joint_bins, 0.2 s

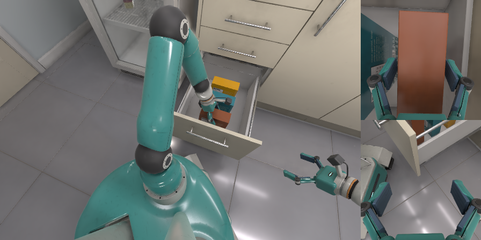R joints -3 51 85 33 58 62, 527 -3 454, -17 72 -67, 98 22 -1, 96. L joints 38 27 126 45 16 50, 405 337 355, 32 -32 -89, -71 -71 0, 78. Torso joints 77. Camera 86 59 1034, 19 43 -88, 92 -40 0

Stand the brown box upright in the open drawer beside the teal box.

128 128 128 128 128 128 255 128 128 128 127 128 129 207 128
